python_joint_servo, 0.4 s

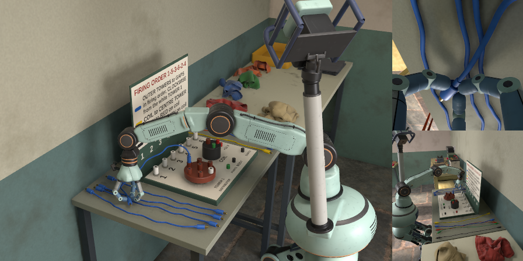R joints -25 57 44 8 69 150, 577 334 18, -8 20 -98, -64 -77 -10, 12, tips 0 -19 133, 7 6 132, -12 9 131. Torso joints 193. Base. Camera -289 1432 1048, 41 -78 -47, -88 -47 0
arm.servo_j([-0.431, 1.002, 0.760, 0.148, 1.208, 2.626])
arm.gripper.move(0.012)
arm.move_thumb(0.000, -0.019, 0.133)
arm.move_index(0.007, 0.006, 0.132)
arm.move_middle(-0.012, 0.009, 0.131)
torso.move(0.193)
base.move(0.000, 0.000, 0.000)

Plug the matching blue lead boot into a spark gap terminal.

arm.servo_j([-0.489, 0.844, 1.093, 0.140, 1.096, 2.387])
arm.gripper.move(0.000)
arm.move_thumb(0.000, -0.015, 0.130)
arm.move_index(0.005, 0.002, 0.129)
arm.move_middle(-0.011, 0.007, 0.129)
base.move(0.000, 0.000, -0.001)
